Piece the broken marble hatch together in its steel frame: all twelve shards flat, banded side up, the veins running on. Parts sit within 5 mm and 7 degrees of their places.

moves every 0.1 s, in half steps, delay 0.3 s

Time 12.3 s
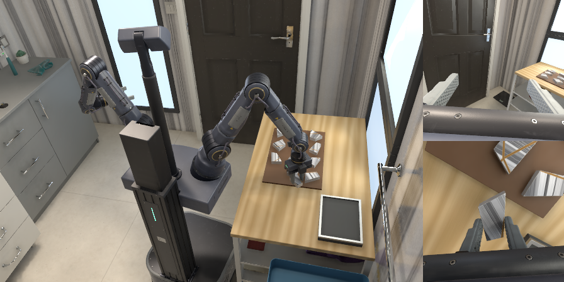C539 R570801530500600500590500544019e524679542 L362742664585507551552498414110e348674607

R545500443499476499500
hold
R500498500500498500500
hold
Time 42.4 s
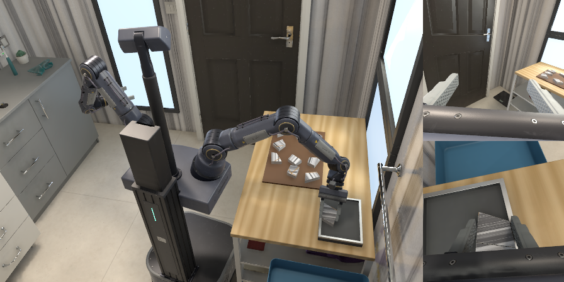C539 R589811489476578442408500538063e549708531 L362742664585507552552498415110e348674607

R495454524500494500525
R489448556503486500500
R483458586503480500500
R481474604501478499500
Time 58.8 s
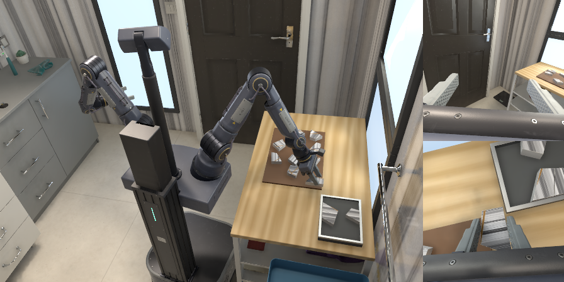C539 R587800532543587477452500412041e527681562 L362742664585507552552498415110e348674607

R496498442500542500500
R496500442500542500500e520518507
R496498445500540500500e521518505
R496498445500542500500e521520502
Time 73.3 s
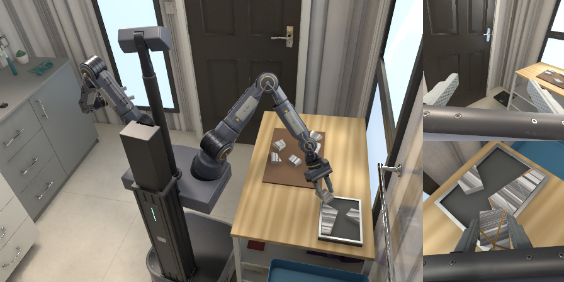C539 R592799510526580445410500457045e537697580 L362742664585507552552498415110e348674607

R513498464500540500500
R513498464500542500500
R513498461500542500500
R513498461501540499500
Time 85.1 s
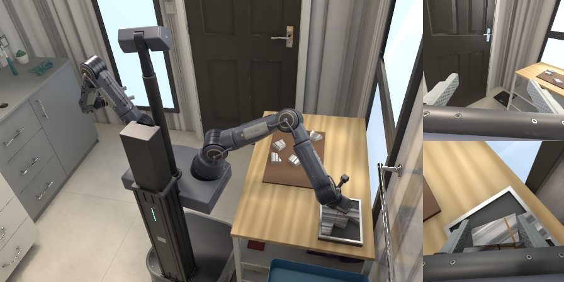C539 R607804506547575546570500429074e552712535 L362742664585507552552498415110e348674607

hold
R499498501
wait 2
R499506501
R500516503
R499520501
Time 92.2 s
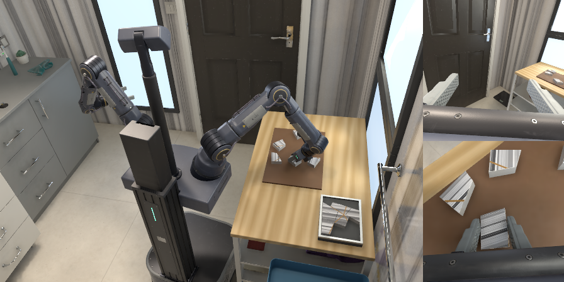C539 R569813588464578550581500558042e545705573 L362742664585507552552498415110e348674607

R502440490500512500500e474458489
R505432479500522500500
R507450469501532501500
R509472465503538500500
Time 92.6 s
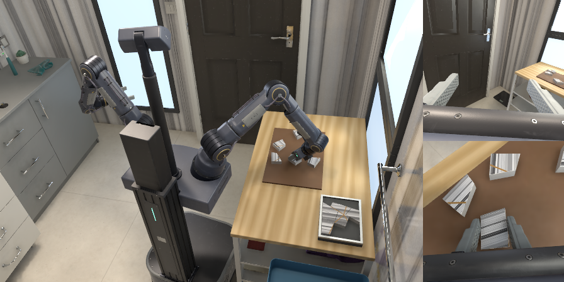C539 R569808588464579551582500557042e542700572 L362742664585507552552498415110e348674607

R510490461500542500500
R512496460500542500500
R510498461500540500500
R510500461500542500500
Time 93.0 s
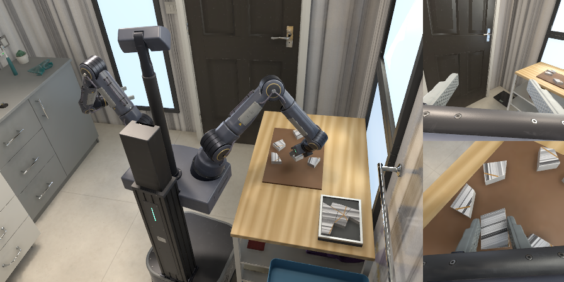C539 R571799582477578558593500536042e538693566 L362742664585507552552498415110e348674607

R510498461500544500500
R509498462500542500500
R509498459500540500500
R509498459500540500500
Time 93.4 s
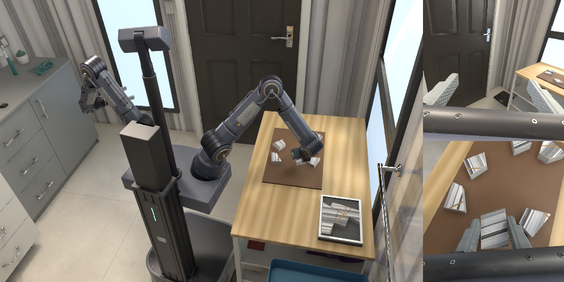C539 R573799574495578562600500507042e537690562 L362742664585507552552498415110e348674607

R512498460500542500500
R512498460500542500500
R510500461500542500500
R509498459500542500500e492492494
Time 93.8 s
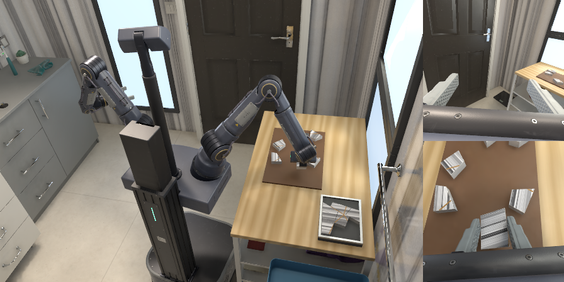C539 R575799566513578561598500478042e535687558 L362742664585507552552498415110e348674607

R509498459500542500500
R510498461500540500500
R510498461500540500500
R511500458500542500500
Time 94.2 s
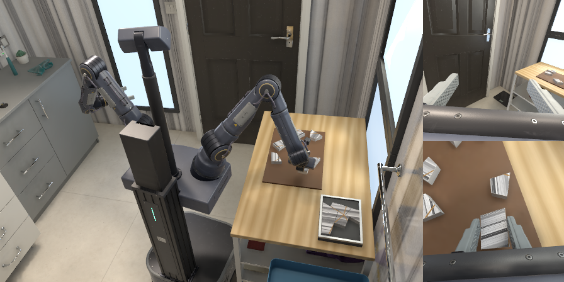C539 R578799557533578553585500447042e533686556 L362742664585507552552498415110e348674607

R509500459500542500500
R511498458499542499500
R509498459499542499500
R508498458500542500500
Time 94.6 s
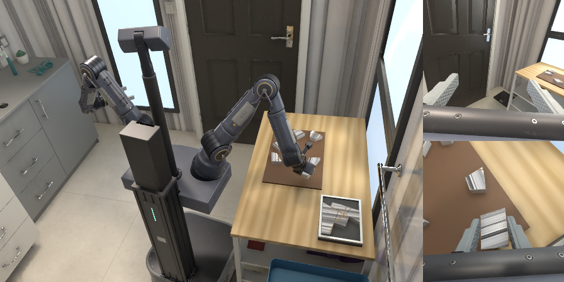C539 R580799550545578543569500427042e532684554 L362742664585507552552498415110e348674607

R508500458500542500500
R511498458500542500500
R509498459500542500500
R509498459500542500500
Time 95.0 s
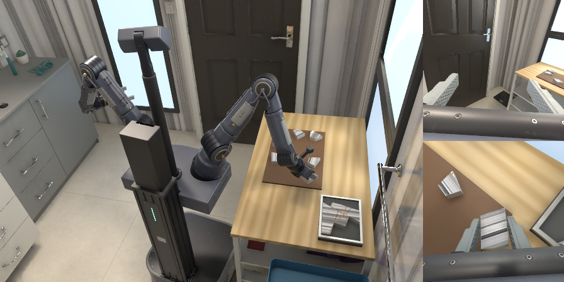C539 R582799541557578525541500409042e530683554 L362742664585507552552498415110e348674607

R508498458500542500500
R508498458500542500500
R508498458500542500500
R509500459500540500500
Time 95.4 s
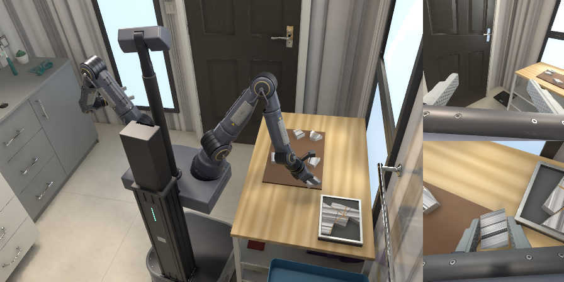C539 R584799532562578508512500401042e529682556 L362742664585507552552498415110e348674607

R508500458500542500500
R508498458500542500500
R508498461500542500500
R506498459500542500500
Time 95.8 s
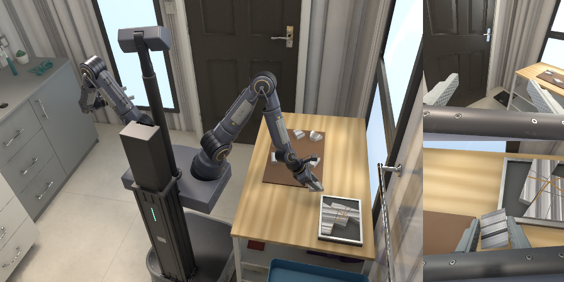C539 R585799525561579492486500401042e530683559 L362742664585507552552498415110e348674607

R506498459499540499500
R506498456499542499500
R508498458500542500500
R506498459500542500500
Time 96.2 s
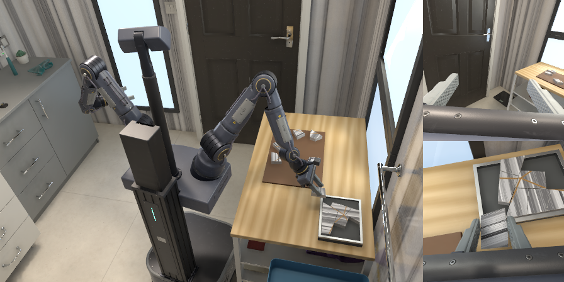C539 R587799517556579474458500409042e532686564 L362742664585507552552498415110e348674607

R506500459500542500500
R506500459500542500500
R505498458500542500500
R505498461500542500500
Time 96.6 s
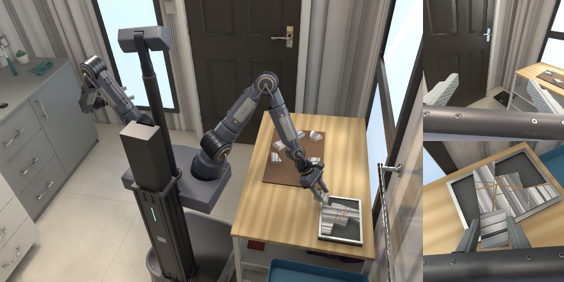C539 R588799508546578458433500426042e535690569 L362742664585507552552498415110e348674607

R505498461500542500500
R505498461500540500500
R505498461500540500500
R505498461500540500500
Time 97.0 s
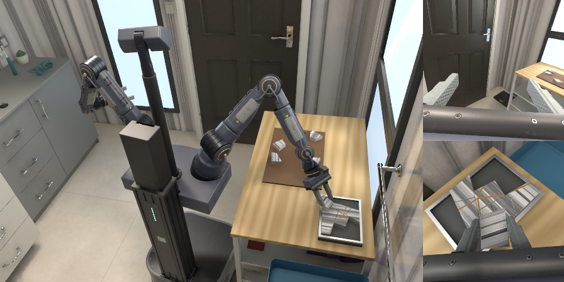C539 R590799500531579447414500449042e539695571 L362742664585507552552498415110e348674607

R505498461500540500500
R506498459500542500500
R505500461500542500500
R505500463500540500500e530544486
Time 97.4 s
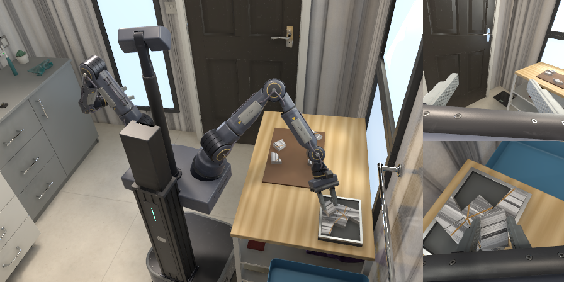C539 R591799491512579439402500480042e544701570 L362742664585507552552498414110e348674607

R505498461500542500500
R505498461499540499500
R505498461499542499500
R505500463500540500500
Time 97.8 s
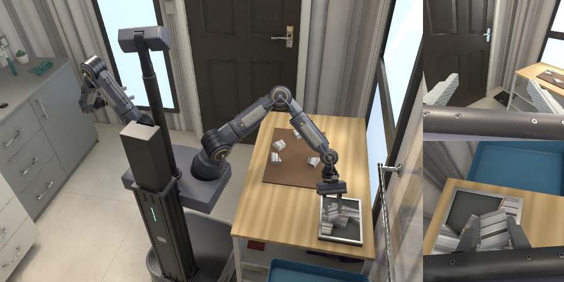C539 R592799483494579438400500509042e550710566 L362742664585507552552498414110e348674607

R505502463500540500500
R503508468500534500500
R503516476500526500500
R501520486501516499500
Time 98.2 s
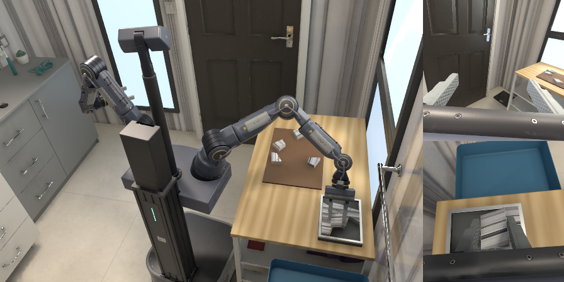C539 R593800477478578442406500534042e556719558 L362742664585507552552498414110e348674607

R500514494
hold
hold
hold
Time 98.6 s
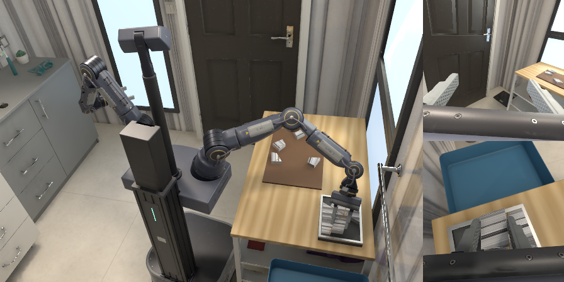C539 R594803472469579446413500550042e558726552 L363742664585507552552498414110e348674607

hold
R497508497499500501500
R496516498
R496518501
R498514504
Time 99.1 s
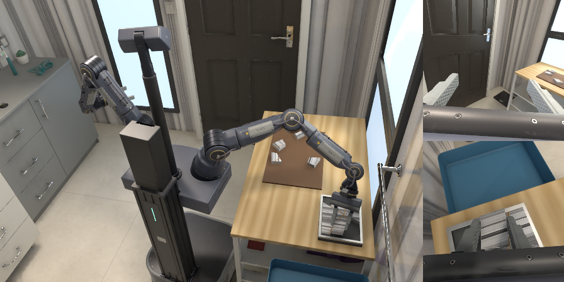C539 R594804472469578446413500549042e558727552 L362742664585507552552498415110e348674607

R498514504
R499514501
hold
hold
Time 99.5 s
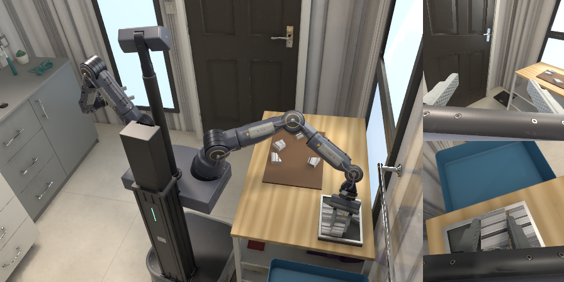C539 R594808473469578446413500549042e559729552 L362742664585507552552498415110e348674607

hold
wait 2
R497498500500500500510
R497500500500500500506
hold
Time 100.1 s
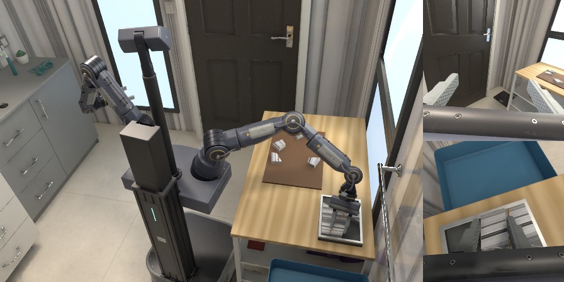C539 R593809473469578446413500550042e559729552 L362742664585507552552498415110e348674607

R500498500
hold
hold
R497488503
R497468506500498500500
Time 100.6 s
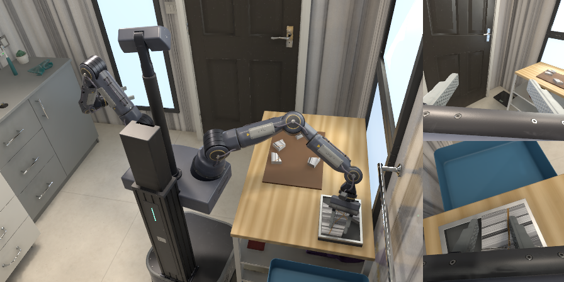C539 R593809473469578446413500549048e559729552 L362742664585507552552498415110e348674607

R493454522500488500509e486456535
R487454545500474500500e474438564
R483468564500464500500
R480484573500460500500
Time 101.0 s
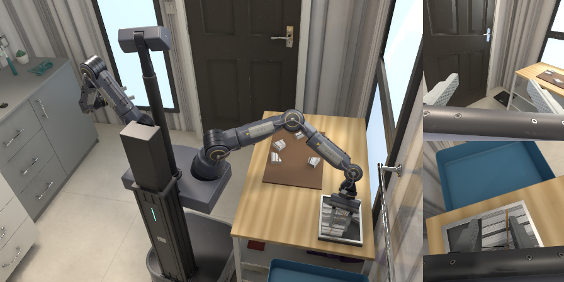C539 R593804474471578445412500547048e558725555 L363742664585507552552498415110e348674607

R479494575500458500500
R479498575500458500500
R479498575500460500500
R479498575500460500500
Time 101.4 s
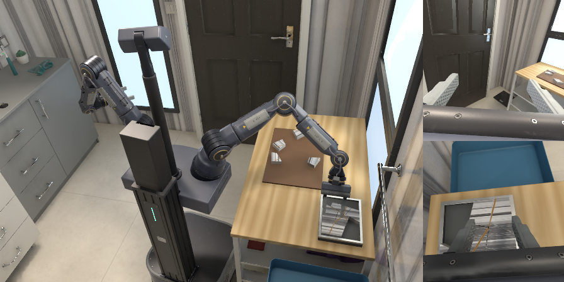C539 R589800489487578439402500521057e550711570 L362742664585507552552498415110e348674607

R479498575500458500500
R479500575500458500500
R479500575499458501500
R481500574499460501500
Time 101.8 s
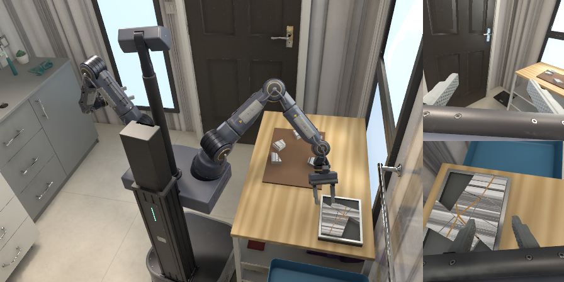C539 R586799504505578438400500492057e540702581 L362742664585507552552498415110e348674607

R481500577500458500500
R481500574500460500500
R481500577500458500500
R479500575500460500500
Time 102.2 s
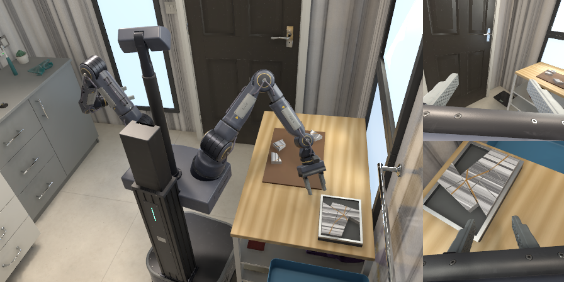C539 R582800520523578442407500463057e529696590 L362742664585507552552498415110e348674607

R481500577500458500500
R481500574500460500500
R479500575500458500500
R478500577500458500500
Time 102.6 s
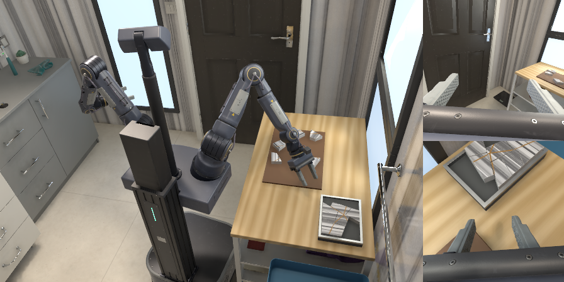C539 R578800536539578451422500437057e518694599 L362742664585507552552498415110e348674607

R479498578501458499500
R481500577501460499500
R479500575500458500500
R479500578500458500500e454496515
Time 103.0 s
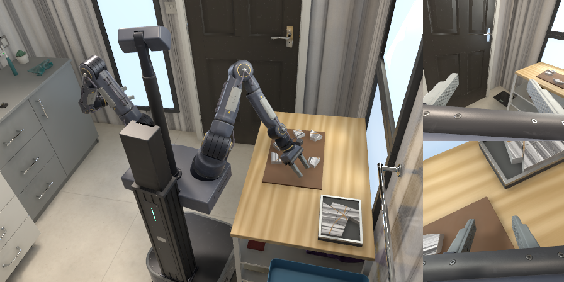C539 R574799552552578465444500417057e507693605 L362742664585507552552498415110e348674607

R479500578500458500500e457494509
R479500575500458500500
R479500575500458500500
R479500575500458500500
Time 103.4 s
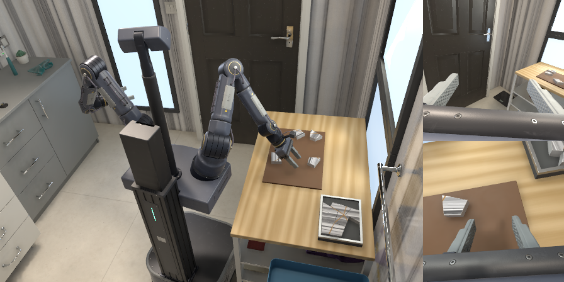C539 R569799569560577481471500404057e497692609 L362742664585507552552498415110e348674607

R479500578501458499500
R478500580500458500500
R478498577501458501500
R478498577501458501500
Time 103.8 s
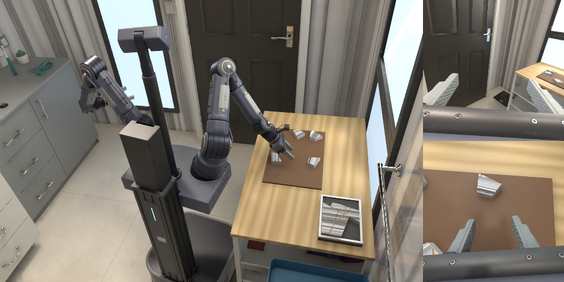C539 R565800585564577500500499400057e489692611 L362742664585507552552497415110e348674607

R478500577501458499500
R478502577501458499500
R478506577500458500500
R480514573500462500500
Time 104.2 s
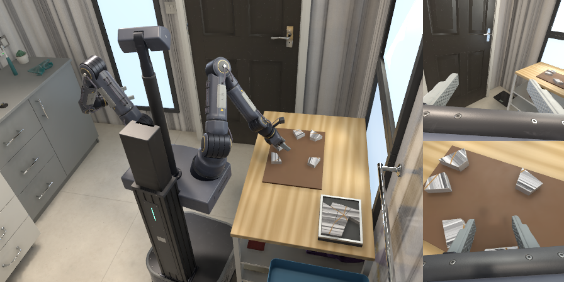C539 R561800601561577518529500404057e484691611 L362742664585507552552498415110e348674607

R483526556500470500500
R488538535501480501500
R495534515501490501500
R500518503
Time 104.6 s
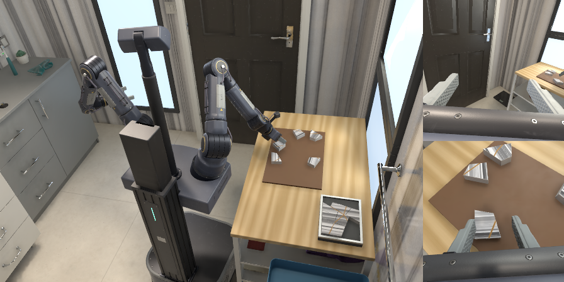C539 R556802616554577533553499415057e482694614 L362742664585507552552497415110e348674607

hold
hold
hold
R513516505
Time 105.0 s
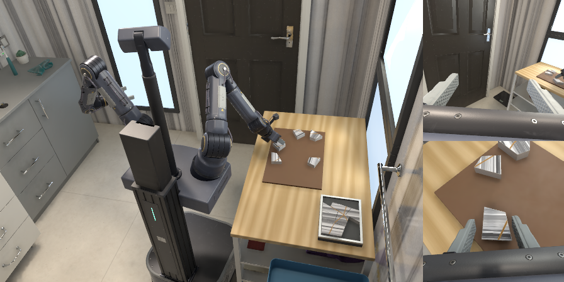C539 R556807618552577536557500418057e484699617 L362742664585507552552497415110e348674607

R522532512
R519534509
R507524502
R500512497
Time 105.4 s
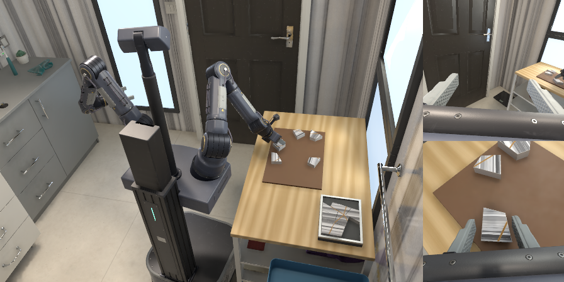C539 R558810619552577536557500418057e486702619 L362742664585507552552497415110e348674607

hold
hold
R500498497500498500460
R500498497500498500460
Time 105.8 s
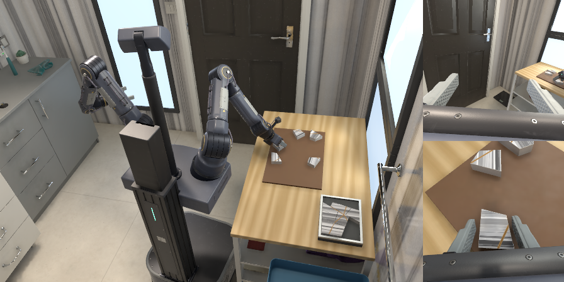C539 R559814620552577536557500418057e487706622 L362742664585507552552497415110e348674607

R500500497500500500460
R501500499
hold
R501498499500500500490
R500496497500500500490
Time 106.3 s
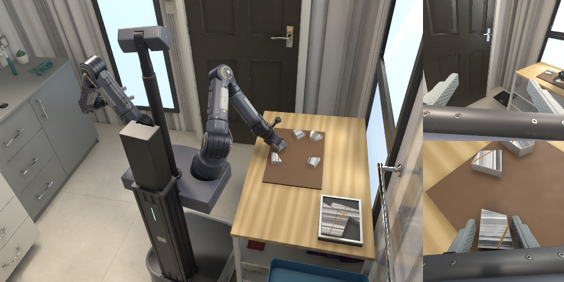C539 R559814619552577536557500418050e487706622 L362742664585507552552497415110e348674607

R500480497500500500490
R502460496501502499500
R509440481501510499500
R522432461500520500500
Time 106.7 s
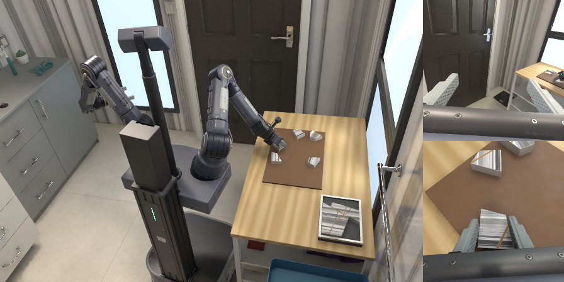C539 R559813619552577536557500418047e487705621 L362742664585507552552497415110e348674607

R532448444501532501500
R537472431500540500500
R540490425500542500500
R540496428500542500500
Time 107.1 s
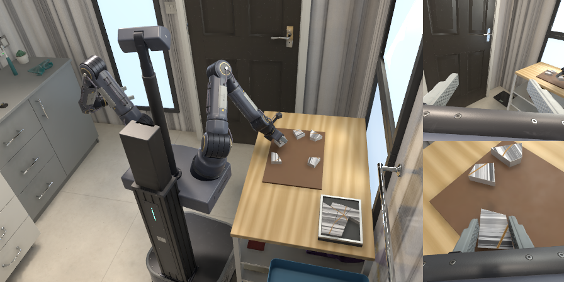C539 R562802615555577531549500413047e487692612 L362742664585507552552497414110e348674607

R543498426500542500500
R540500425500542500500
R539500424500542500500
R539498427500542500500
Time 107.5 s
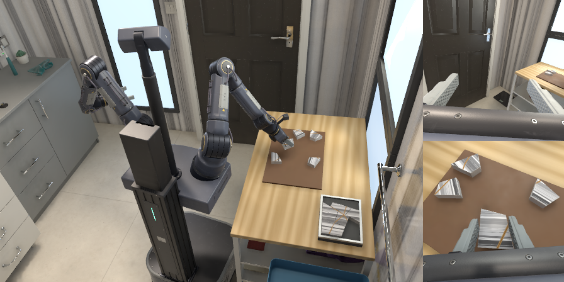C539 R570800600562577514522500402047e491692610 L362742664585507552552497415110e348674607

R539498427500542500500
R539498427500542500500
R539498427500542500500
R537498428499542499500
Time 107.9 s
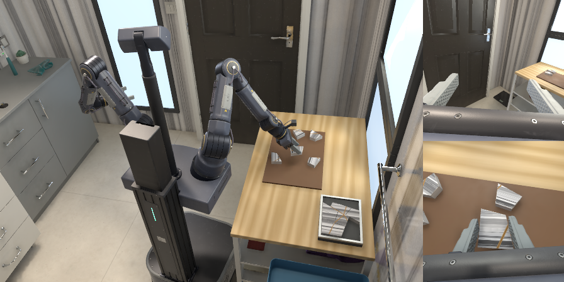C539 R578800586563578495492500400047e499692609 L362742664585507552552497415110e348674607

R536498427499542499500
R538498425500542500500
R538498425501542499500
R536500427501542499500
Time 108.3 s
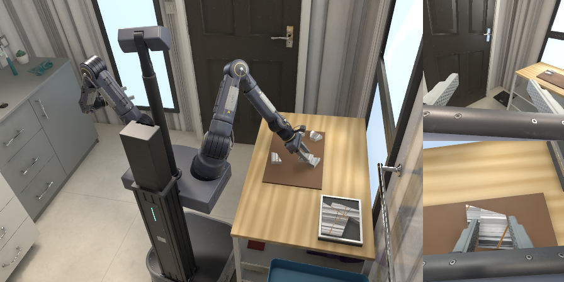C539 R586800569558577474460499408047e508694606 L362742664585507552552497414110e348674607

R537500428500542500500
R537498428500540500500e552518474
R536498427500540500500e552522477
R536498427500542500500
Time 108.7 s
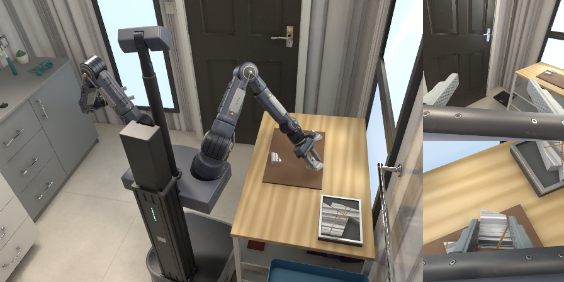C539 R593800556550577460437500422047e519696600 L362742664585507552552498414110e348674607

R536498430500542500500
R537498428500542500500
R536498430500540500500
R536496427501542499500
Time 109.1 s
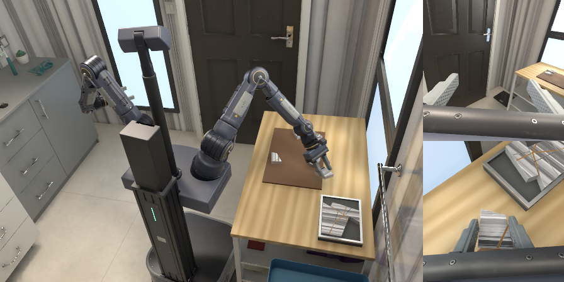C539 R601800542536577447417500444047e530701595 L362742664585507552552498414110e348674607

R534498431500540497500
R535498428499542499500
R534500431500540500500
R536498430500540500500
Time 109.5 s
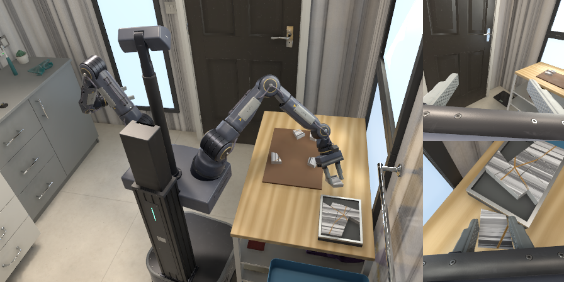C539 R608800527519577440404500471047e541708587 L362742664585507552552498414110e348674607

R533502435500538500500
R528508442500534500500
R520514460501524499500
R514518474500514497500
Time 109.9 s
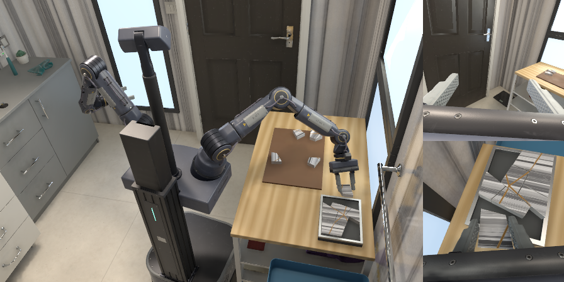C539 R616800513500577436400500500047e552721575 L362742664585507551552498414110e348674607

R506512489499506499500
hold
hold
R497498500
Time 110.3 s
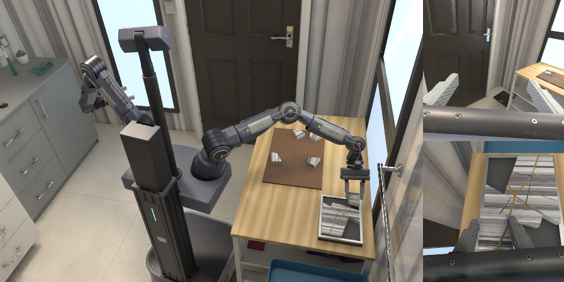C539 R620804505490577437401500515047e557729568 L363742664585507552552498414110e348674607

R499500499
R499506499
R497514500
R496516498
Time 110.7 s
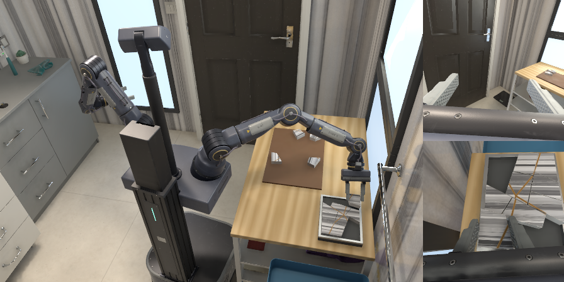C539 R620804505490577437401500515047e557730568 L363742664585507552552498415110e348674607

R496516496
R497514494e503516503
R497514497
R499512499
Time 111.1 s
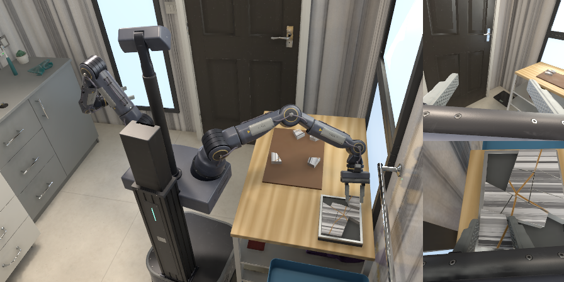C539 R619807505490577437401500515047e558731567 L363742664585507552552498415110e348674607

R499508499
hold
hold
hold
